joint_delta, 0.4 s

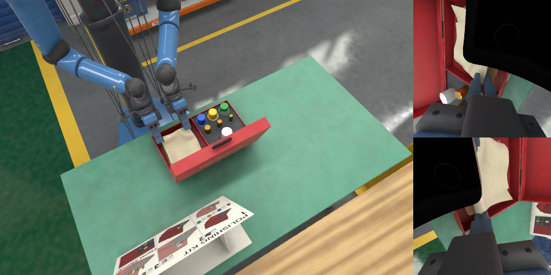R joints -30 -14 99 -24 -58 -45, 430 -104 872, 56 -7 -83, 82 -11 56, 3. L joints -37 -8 93 -20 -56 -54, 444 19 871, 56 -8 -82, -82 11 -57, 10. Torso joints 821. Base. Camera 988 -243 1843, -40 26 -88, 60 80 -4

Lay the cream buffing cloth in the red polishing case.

R500499500501500500519 L500500502501499499512 B500500500
